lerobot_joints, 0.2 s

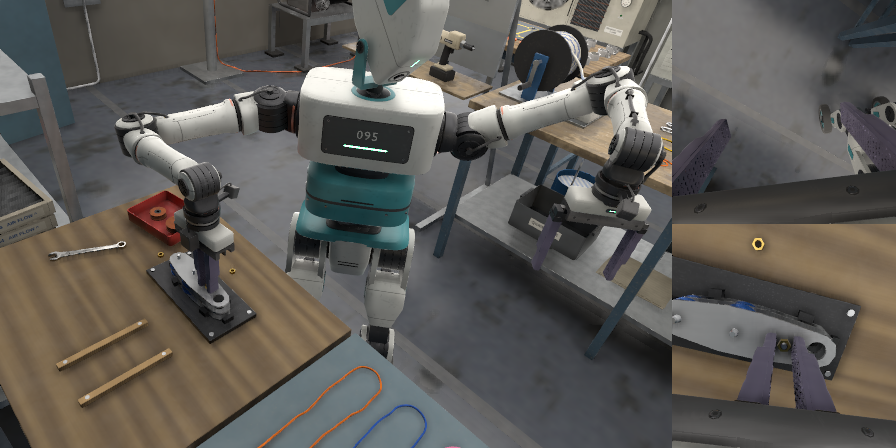R joints 77 62 -72 113 -93 99 -97, 419 -294 71, 0 0 -100, 56 83 0, 19. L joints -12 125 18 96 124 -90 16, 398 429 242, 0 0 -100, 0 -100 0, 128. Torso joints 371. Base. Camera 1155 -7 845, -79 -3 -61, -11 99 9
{"right_j1.pos": 77.1, "right_j2.pos": 61.9, "right_j3.pos": -71.6, "right_j4.pos": 112.5, "right_j5.pos": -93.2, "right_j6.pos": 98.7, "right_j7.pos": -96.8, "right_grip.pos": 15, "left_j1.pos": -11.5, "left_j2.pos": 124.5, "left_j3.pos": 18.2, "left_j4.pos": 96.4, "left_j5.pos": 124.0, "left_j6.pos": -90.0, "left_j7.pos": 15.6, "left_grip.pos": 100, "t1.pos": 371.0, "forward.pos": 0.0, "left.pos": 0.0, "turn_left.pos": 0.0}

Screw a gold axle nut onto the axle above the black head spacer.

{"right_j1.pos": 78.1, "right_j2.pos": 62.1, "right_j3.pos": -72.7, "right_j4.pos": 112.5, "right_j5.pos": -92.7, "right_j6.pos": 98.1, "right_j7.pos": -123.2, "right_grip.pos": 15, "left_j1.pos": -11.5, "left_j2.pos": 124.6, "left_j3.pos": 18.2, "left_j4.pos": 96.3, "left_j5.pos": 124.0, "left_j6.pos": -90.0, "left_j7.pos": 15.6, "left_grip.pos": 100, "t1.pos": 370.8, "forward.pos": 0.1, "left.pos": 0.1, "turn_left.pos": 0.0}
